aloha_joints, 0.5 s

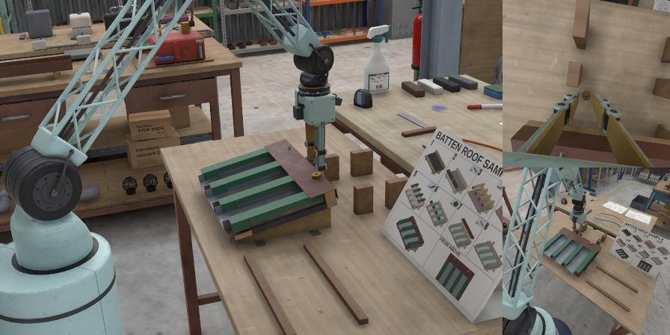R joints 26 41 99 0 40 19, 749 -348 50, 0 0 -100, -71 -70 0, 38. Torso joints 34. Base. Camera -902 -1069 816, 80 46 -38, 47 -88 -6
[0.452, 0.714, 1.721, 0.002, 0.707, 0.338, 0.22, 0.034, 0.000, 0.000, 0.000]

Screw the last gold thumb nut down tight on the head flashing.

[0.451, 0.748, 1.718, -0.002, 0.683, 0.343, 0.22, 0.034, 0.000, 0.000, 0.000]
